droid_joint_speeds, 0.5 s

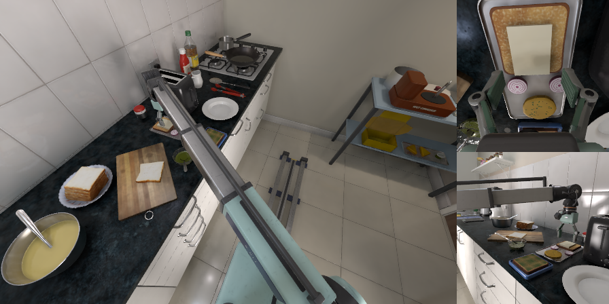R joints -58 97 236 236 0 -97 -33, 536 788 60, 0 0 -100, 100 3 0, 77. Torso joints 586. Base. Camera 24 202 669, 57 25 -78, 41 -91 0

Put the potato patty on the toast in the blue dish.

[0.15, 0.02, -0.072, -0.072, 0.00, -0.02, -0.10, 0.09, 0.000, 0.000, 0.000, 0.000]
